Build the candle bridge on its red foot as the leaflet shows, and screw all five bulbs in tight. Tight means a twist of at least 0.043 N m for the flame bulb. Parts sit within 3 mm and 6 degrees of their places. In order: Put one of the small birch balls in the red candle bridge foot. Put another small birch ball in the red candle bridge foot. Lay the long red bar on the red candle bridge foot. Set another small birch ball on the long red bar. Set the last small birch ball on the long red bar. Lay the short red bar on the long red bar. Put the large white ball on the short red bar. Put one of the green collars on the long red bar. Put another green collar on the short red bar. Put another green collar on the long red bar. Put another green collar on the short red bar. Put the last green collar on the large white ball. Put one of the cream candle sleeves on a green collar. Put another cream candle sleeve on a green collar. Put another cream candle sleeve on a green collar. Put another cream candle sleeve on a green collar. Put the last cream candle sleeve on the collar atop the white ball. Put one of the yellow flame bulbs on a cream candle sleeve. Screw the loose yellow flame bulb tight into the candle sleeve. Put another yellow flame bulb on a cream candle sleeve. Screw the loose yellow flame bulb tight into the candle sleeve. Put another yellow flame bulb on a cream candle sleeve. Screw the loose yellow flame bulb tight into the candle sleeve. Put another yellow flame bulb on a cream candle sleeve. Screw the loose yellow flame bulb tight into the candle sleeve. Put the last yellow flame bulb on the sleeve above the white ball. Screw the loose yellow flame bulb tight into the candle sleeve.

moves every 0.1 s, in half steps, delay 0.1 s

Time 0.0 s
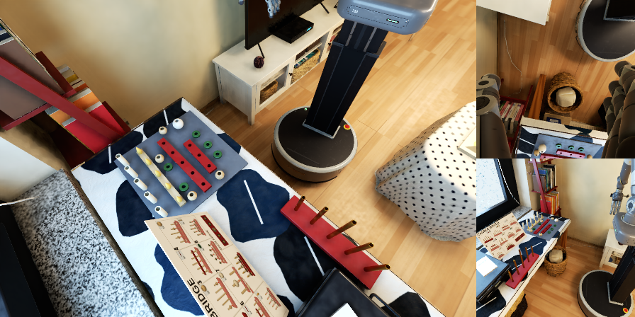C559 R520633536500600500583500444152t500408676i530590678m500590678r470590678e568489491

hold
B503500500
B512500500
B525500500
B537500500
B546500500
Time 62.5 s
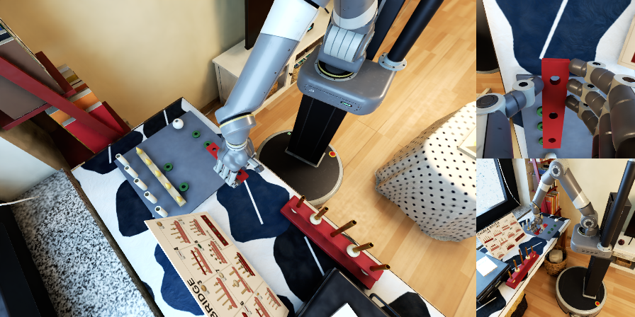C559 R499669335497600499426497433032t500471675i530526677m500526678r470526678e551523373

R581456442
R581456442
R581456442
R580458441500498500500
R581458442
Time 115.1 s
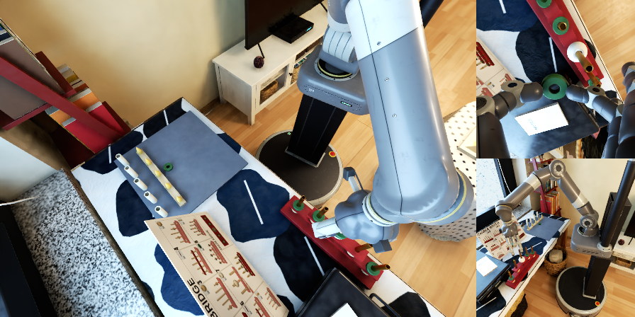C559 R567637279500600500599500515029t500471658i530599675m500524660r470597676e549529366

R595512474500486500500
R563536481499488498500
R531530491
hold
hold
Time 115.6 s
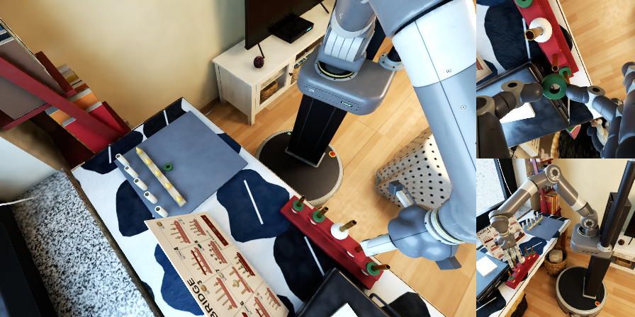C559 R585642273500600501597500525029t500471658i530599675m500524660r470597676e554533358

hold
R500520504
R497540510498498501500
R496546508
R497540503
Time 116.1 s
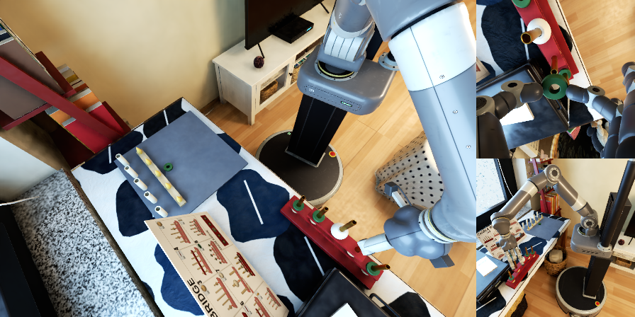C559 R585647275500600500597500526029t500471658i530599675m500524660r470597676e553534357

R501534502
R500526500
R500524500
R500528500
R500548500
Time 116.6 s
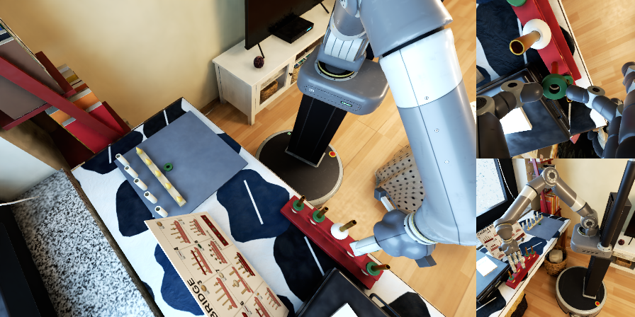C559 R585656275500600499597500526029t500471658i530599675m500524660r470597676e552537354

R498570501e488536473
R500582500
R500578500t500503499m500495498
R500550500t500501500m500498500
R500522500t500499500m500501500
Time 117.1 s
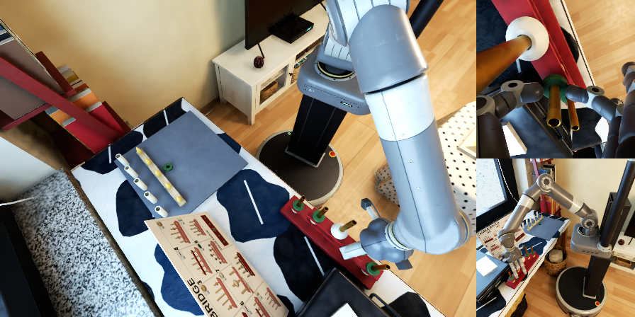C559 R585675275500600500597500526028t500472658i530598675m500523660r470597676e550547346

Rt500498500m500503500
Rt500496500m500504500
Rt500495500i500511494m500507500r500511494
Ri500518488r500516490
Rt500498500i500517488r500516490
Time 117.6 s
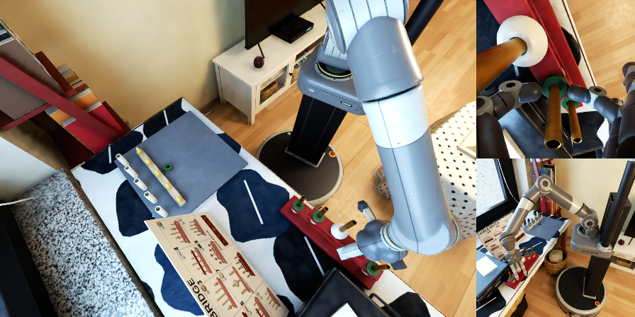C559 R585676275500600499597500526037t500468658i530606672m500529660r470603673e550547346

Ri500508494r500515489
R500492500i500507494m500501500r500513490
R500446500i500506495
R497394503i500505496r500505496
R489372510i500506495r500502498
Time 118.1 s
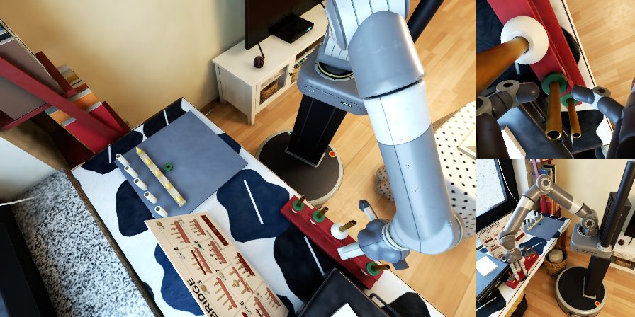C559 R585668275500600499597500526041t500467658i530614666m500531660r470623658e551541351

R476378517502500499500i500505496
R452398532i500505496
R426422548502502499500i500505496
R408458564502508499500i500505496
R398494570502516499500i500505496e472472570
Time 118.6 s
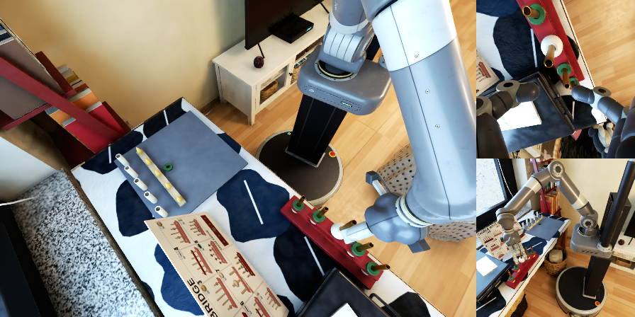C559 R572640284500600499597500524041t500467658i530621661m500531660r470624657e548525372

R396518570502518499500e469482560
R396530570503518501500
R396534570503518501500
R397536568500520500500
R397534568500518500500
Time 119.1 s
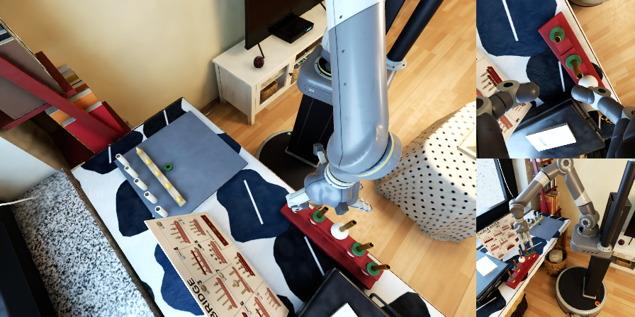C559 R543647303500600499600500508041t500467658i530625657m500531660r470624657e541522386

R397534568500518500500
R396534566500518500500
R396534564503518501500
R394534560503518501500
R391536557501518502500
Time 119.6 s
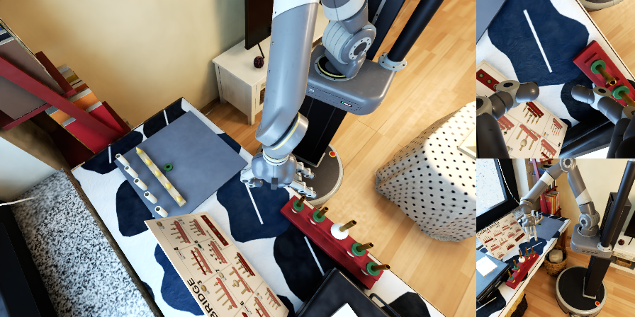C559 R511657323501600500599499488041t500467658i530625657m500531660r470624657e532524395

R388536556501518502500
R389534552500520500500e450530525
R388534550498520501500e447536524
R387534546499518503500e452538520
R386534544501518502500
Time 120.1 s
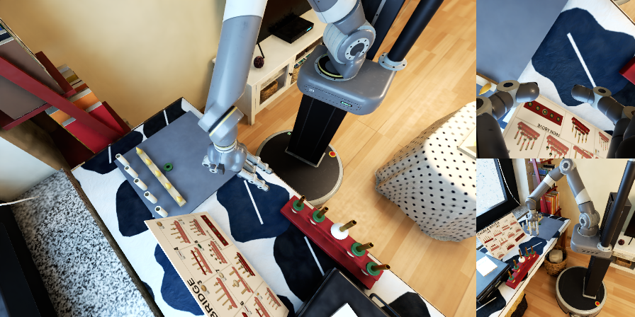C559 R483666336501600499596499472041t500467658i530625657m500531660r470624657e518533401

R386534542501518502500
R386534542501518502500
R386534542501518502500
R386536542499518503500
R385536540499518503500
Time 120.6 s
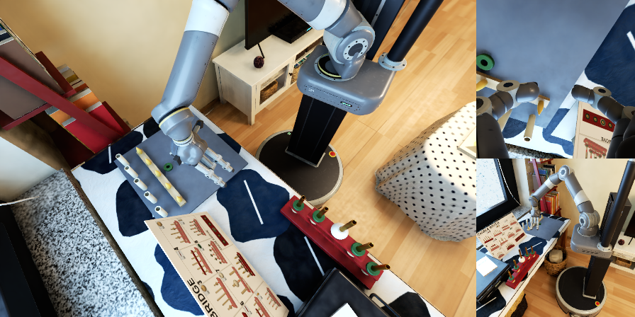C559 R451676347501600500590499456041t500467658i530625657m500531660r470624657e504549404

R386538542501518502500
R390544538501518502500
R409548531499516503500
R432546525499514503500
R464528513
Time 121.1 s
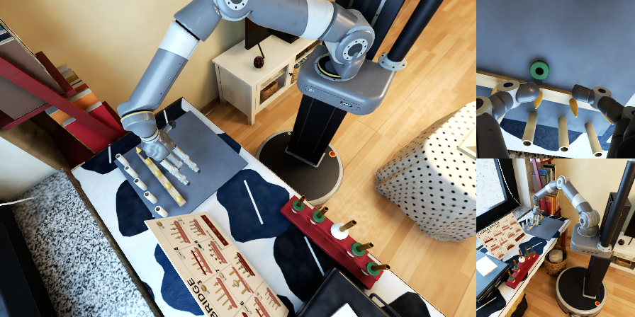C559 R423688358501600500581499442041t500467658i530625657m500531660r470624657e493570404

R490510502
hold
R501498497501500502500
R500502500
R503518501
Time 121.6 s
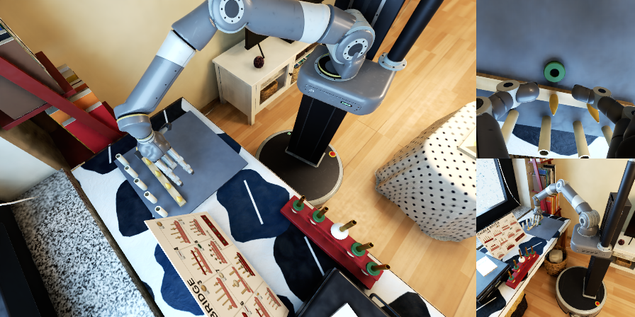C559 R420690359500600500580500440041t500467658i530625657m500531660r470624657e493572404

R504532505501502502500
R503534503
R501528502
R500524500
R500524500t500505500m500496500
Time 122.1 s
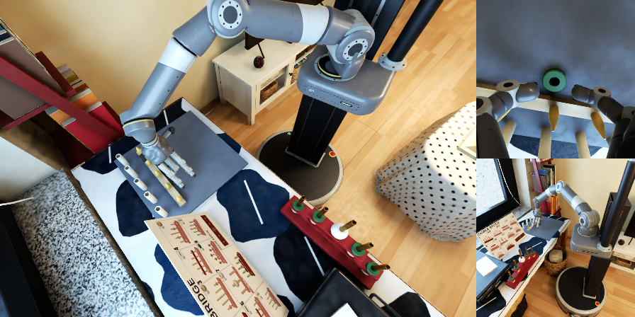C559 R420698360499600500579501439041t500467658i530625657m500531660r470624657e491576403

R500516500t500506500m500489500
R500508500m500494500
Rt500504500m500495500
Rt500498500m500499499
Rt500500499i500497502m500495498r500498502
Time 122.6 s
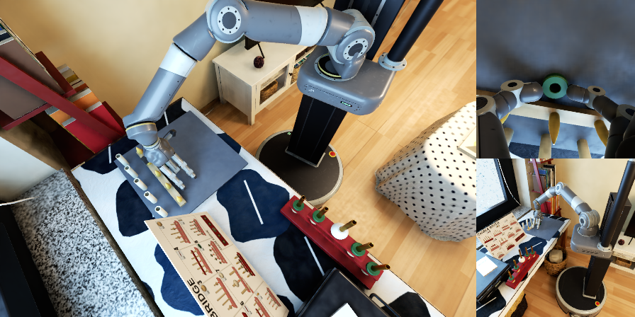C559 R420701360499600500579501439030t500471658i530625657m500524660r470624657e491577403

Rt500501498i500493506m500493497r500493506
Ri500493506r500493506
Rt500504498i500492506m500494498r500492506
R500496500i500492506r500492506
R502488499t500505499i500492506m500494498r500492506
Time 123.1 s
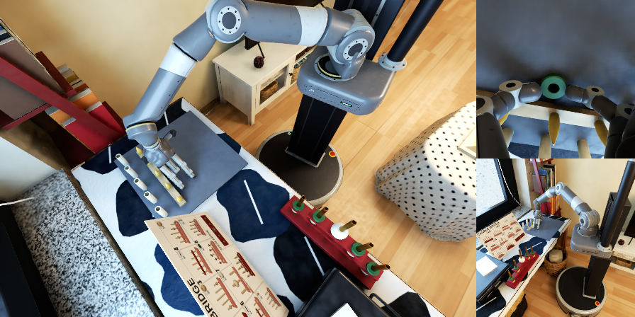C559 R420701360499600500579501439030t500470658i530614665m500523660r470615665e491577403

R507474495500502500500i500492505r500492505
R532450484500514500500i500492505r500492505e516448503
R563430468500526500500i500492505r500492505e531418497
R587432457500532500500i500492505r500492505e540410487
R596444454501532497500m500493497r500493504
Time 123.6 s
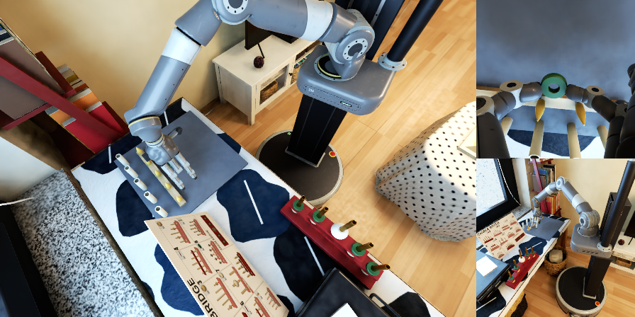C559 R432687353498600500568501427029t500470658i530602673m500523660r470602673e497561402

R600452453501532497500
R600454453499532498500
R602454452499532498500
R601456450501532497500
R601456450501532497500
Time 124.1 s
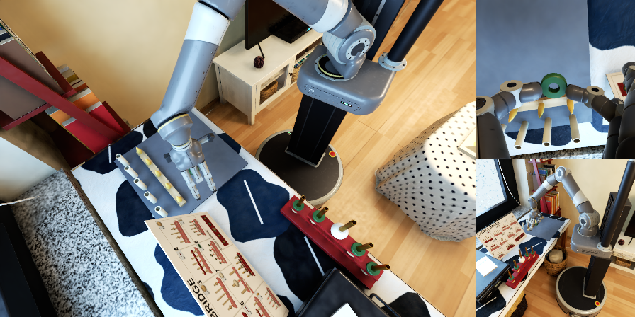C559 R463673339499600500539501408029t500470658i530599675m500523660r470598675e512541395

R601456450499532498500
R600456453499532498500
R601456450501532497500
R601456450501530497500
R601456450500530500500
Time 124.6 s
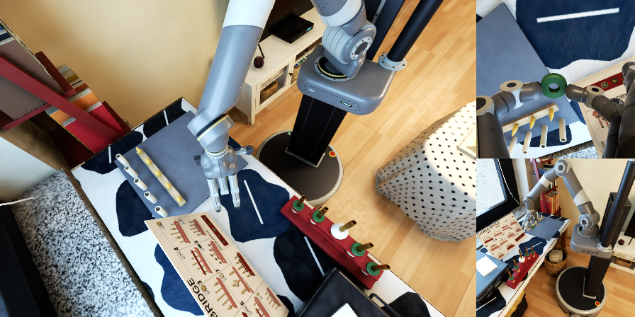C559 R488662327499600500512500401029t500470658i530599675m500523660r470598675e530528388

R602456452500532500500
R602456452499532498500
R599458451499532498500e550478492
R599458451501532497500
R599456451501532497500
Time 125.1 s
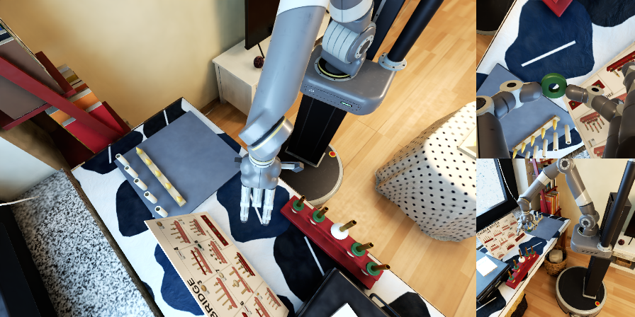C559 R519649312499600501478500402029t500470658i530599675m500523660r470598675e547520384

R601456450499532498500
R601456450500530500500
R599456451500530500500
R601458450499532498500
R602458452499532498500
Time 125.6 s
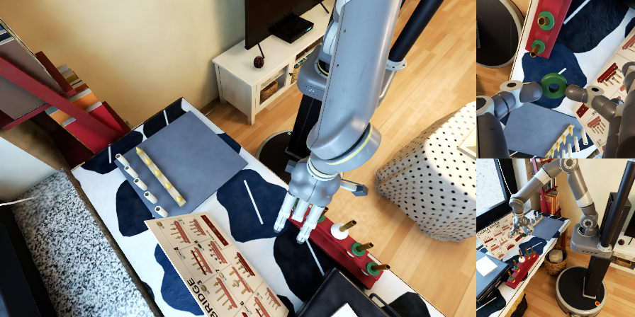C559 R545638299499600500452500412029t500470658i530599675m500523660r470598675e561516382

R602460452500532500500
R599466451500530500500
R589484457499528498500
R570498466499522498500
R538502482499512498500
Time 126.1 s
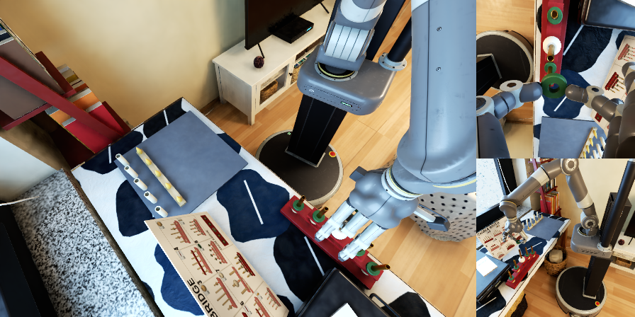C559 R571631287499600501429500430029t500470658i530599675m500523660r470598675e569518375

hold
R501500502
hold
R500500500
hold
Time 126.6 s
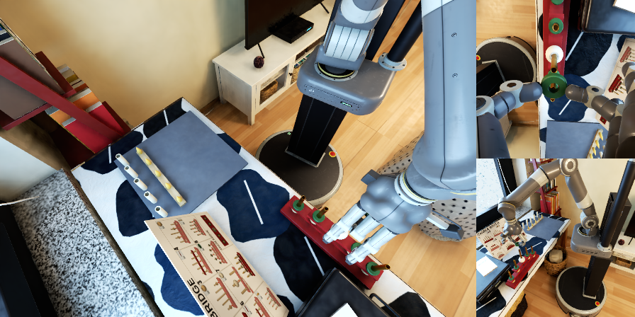C559 R572631287500600500429500430029t500470658i530599675m500523660r470598675e569518375

R498518501
R502552499
R502564499
R500546500
R499526503
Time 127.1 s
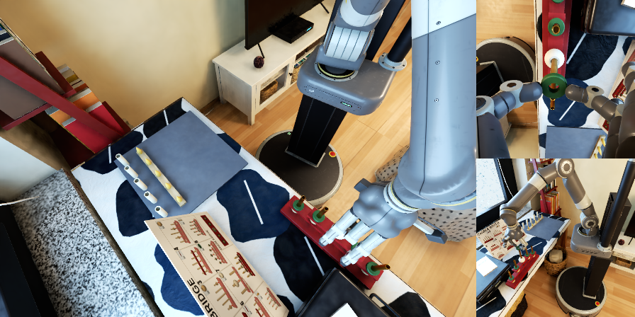C559 R572642287500600501429500430029t500470658i530599675m500523660r470598675e567521370

R501522502
R500538500
R499562498e483520472
R500578500
R498582501
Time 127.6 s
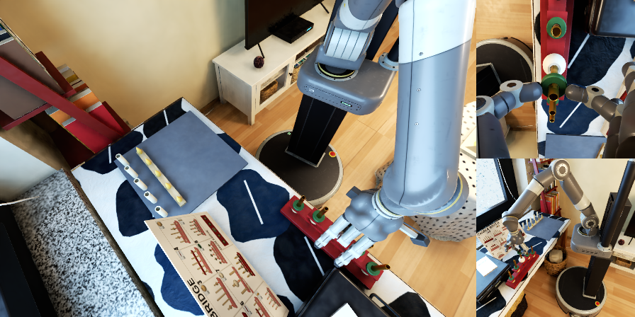C559 R572656287500600501429500430029t500470658i530599675m500523660r470598675e565525363

R500564500
R500534500
R500512500
hold
hold
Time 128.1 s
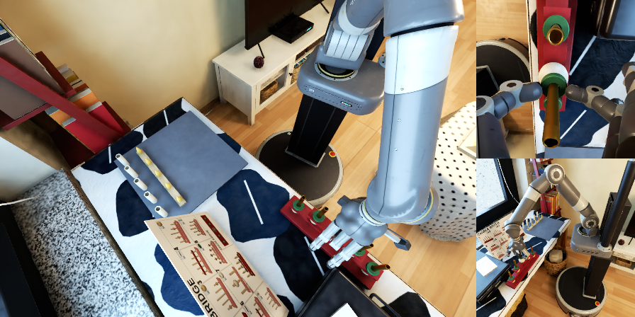C559 R572666287500600500429500430029t500470659i530599675m500523660r470598675e564529358

hold
Rt500504498r500499500
Rt500500504i500499500m500499502r500498501
Rt500479517i500496501m500524518r500496501
Rt500454520i500494502m500552520r500495502
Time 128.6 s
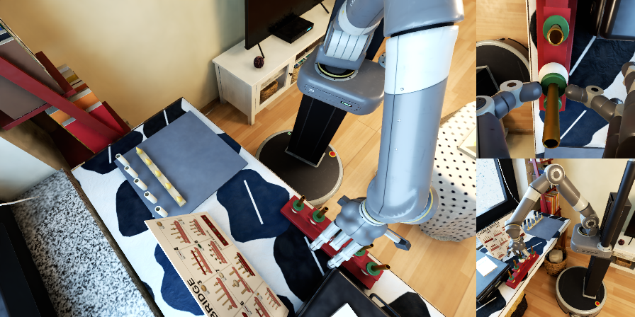C559 R572665287500600500429500430038t500466665i530597676m500528667r470596676e564529358

Rt500446512i500494502m500562511r500495502
hold
Rt500481498m500519497
Rt500491498m500506498
Rt500495499
